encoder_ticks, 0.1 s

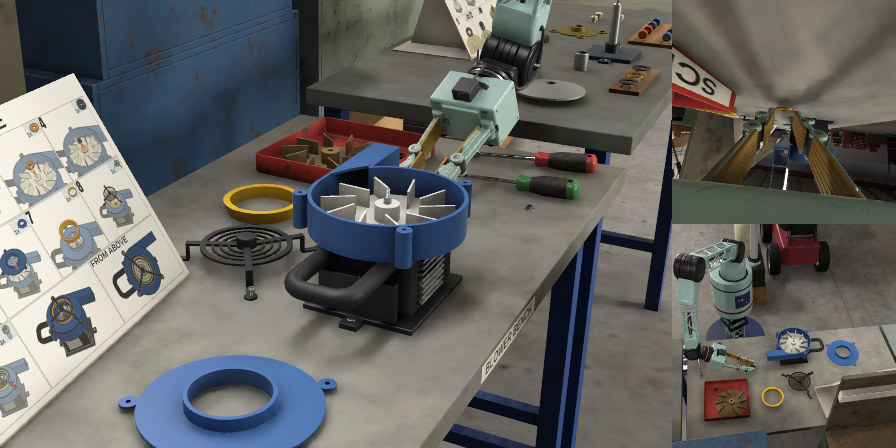R joints 51 58 110 71 68 12, 656 -310 37, 54 73 -42, -80 60 1, 36. Torso joints 104. Base. Camera 817 1106 603, -3 -92 -40, -100 3 0
2633,2713,3305,2851,2825,2184,36,104,0,0,2048

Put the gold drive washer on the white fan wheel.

2633,2709,3306,2850,2826,2187,31,104,0,0,2048
